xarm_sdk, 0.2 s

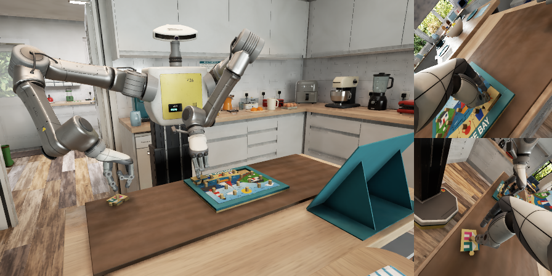R 442 -374 66, 1 1 -100, -12 99 1, 11, tips 15 31 135, 16 70 136, 7 47 80, -11 44 71. L 473 -99 59, 4 7 -100, -94 33 -1, 1, tips 16 -38 134, 18 -61 136, 7 -48 73, -11 -45 65. Base. Camera 1256 -472 412, -86 45 -24, 47 88 -3
right.set_servo_cartesian([442.1, -373.6, 66.2, 179.4, 0.5, -172.9])
right.set_gripper_position(90)
right.move_thumb(15.3, 31.2, 134.7)
right.move_index(16.3, 69.8, 135.8)
right.move_middle(7.1, 46.8, 79.9)
right.move_ring(-10.5, 43.5, 70.9)
left.set_servo_cartesian([472.6, -99.3, 58.9, -179.1, 4.5, -109.2])
left.set_gripper_position(4)
left.move_thumb(16.4, -37.5, 134.3)
left.move_index(17.7, -60.6, 135.5)
left.move_middle(6.6, -47.9, 73.0)
left.move_ring(-10.5, -44.8, 64.8)
base.move(0.0, 0.0, 0.0)

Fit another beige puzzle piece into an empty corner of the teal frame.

right.set_servo_cartesian([439.9, -390.1, 64.3, 179.6, -0.1, -172.1])
right.set_gripper_position(91)
right.move_thumb(15.6, 31.2, 134.7)
right.move_index(16.1, 69.7, 135.8)
right.move_middle(6.6, 46.9, 79.8)
right.move_ring(-10.3, 43.5, 71.0)
left.set_servo_cartesian([473.2, -99.0, 59.3, -179.1, 4.5, -109.2])
left.set_gripper_position(0)
left.move_thumb(16.4, -42.8, 133.0)
left.move_index(18.2, -55.1, 134.4)
left.move_middle(6.6, -47.8, 72.8)
left.move_ring(-10.5, -44.8, 64.7)
